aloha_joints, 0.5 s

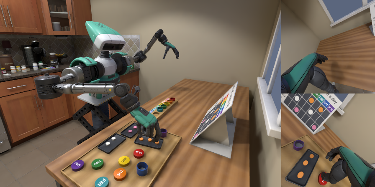R joints 105 77 -94 96 80 -57 20, 572 -402 82, -1 0 -100, 100 4 -1, 46, tips 15 16 125, 24 77 125, 6 77 125, -10 40 66, -22 39 60. L joints 124 85 -72 112 78 -104 45, 431 421 309, 1 0 -100, -91 -42 -1, 96, tips 15 12 123, 21 -106 124, 4 -106 125, -13 -107 122, -28 -104 102. Torso joints 207. Base. Camera 776 -893 464, -41 85 -34, 90 43 0
[2.168, 1.482, -1.253, 1.948, 1.368, -1.815, 0.777, 1.00, 0.015, 0.012, 0.123, 0.021, -0.106, 0.124, 0.004, -0.106, 0.125, -0.013, -0.107, 0.122, -0.028, -0.104, 0.102, 1.841, 1.351, -1.639, 1.683, 1.391, -0.995, 0.348, 0.47, 0.015, 0.016, 0.125, 0.024, 0.077, 0.125, 0.006, 0.077, 0.125, -0.010, 0.040, 0.066, -0.022, 0.039, 0.060, 0.207, 0.000, 0.000, 0.000]

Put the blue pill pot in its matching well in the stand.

[2.168, 1.482, -1.253, 1.948, 1.368, -1.816, 0.777, 1.00, 0.015, 0.012, 0.123, 0.021, -0.106, 0.124, 0.004, -0.106, 0.125, -0.013, -0.107, 0.122, -0.028, -0.104, 0.102, 1.770, 1.322, -1.581, 1.331, 1.598, -0.944, -0.042, 0.47, 0.015, 0.017, 0.125, 0.024, 0.076, 0.125, 0.006, 0.077, 0.125, -0.010, 0.040, 0.065, -0.021, 0.039, 0.059, 0.207, 0.000, 0.000, 0.000]
